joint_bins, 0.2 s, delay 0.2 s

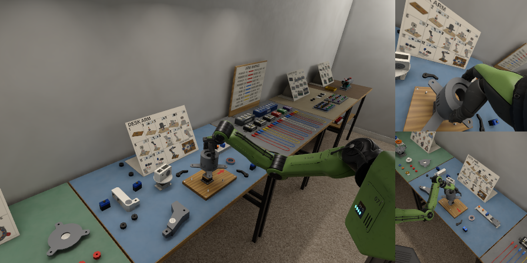R joints 35 37 87 -103 51, 551 -496 177, -1 -2 -100, 37 -93 2, 82, tips 15 -2 124, 24 95 125, 6 95 125, -10 43 55. Torso joints 700. Base. Camera 537 504 826, 7 -88 -46, -99 -11 6

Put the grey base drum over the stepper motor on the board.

119 126 122 141 133 179 128 128 128 128 128 128 128 128 128 128 128 128 128 128 128 128
